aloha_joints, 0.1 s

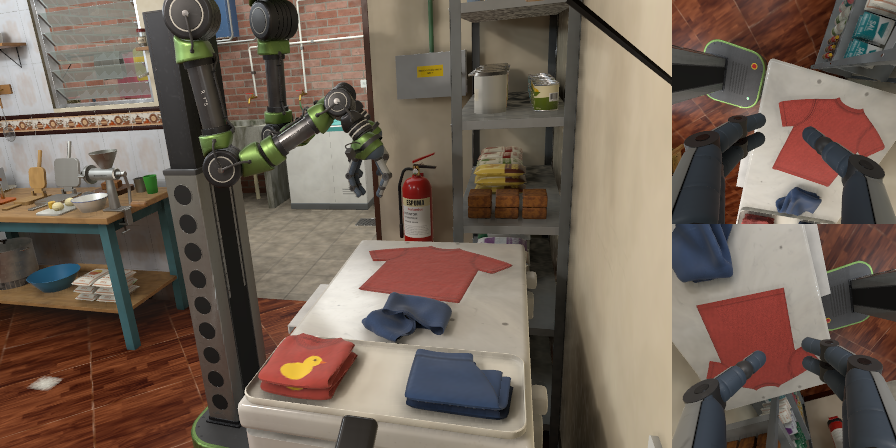R joints -20 -2 121 -20 -84 -152, 470 -118 252, 0 0 -100, -98 21 0, 39, tips 0 -29 145, 12 27 147, -12 27 147. L joints -27 -12 131 -24 -86 -147, 400 110 252, 0 0 -100, 98 21 0, 40, tips 0 29 145, 12 -28 146, -12 -28 146. Torso joints 828. Base. Camera 878 -1397 598, -35 88 -30, 93 34 -9
[-0.465, -0.207, 2.278, -0.415, -1.496, -2.559, 0.32, 0.000, 0.029, 0.145, 0.012, -0.028, 0.146, -0.012, -0.028, 0.146, -0.356, -0.039, 2.115, -0.352, -1.469, -2.650, 0.31, 0.000, -0.029, 0.145, 0.012, 0.027, 0.147, -0.012, 0.027, 0.147, 0.828, 0.000, 0.000, 0.000]

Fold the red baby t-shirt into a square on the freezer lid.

[-0.463, -0.234, 2.308, -0.415, -1.491, -2.559, 0.32, 0.000, 0.029, 0.145, 0.012, -0.029, 0.147, -0.012, -0.029, 0.147, -0.377, -0.054, 2.142, -0.368, -1.480, -2.638, 0.31, 0.000, -0.029, 0.145, 0.012, 0.028, 0.147, -0.012, 0.028, 0.147, 0.827, 0.024, -0.015, 0.033]
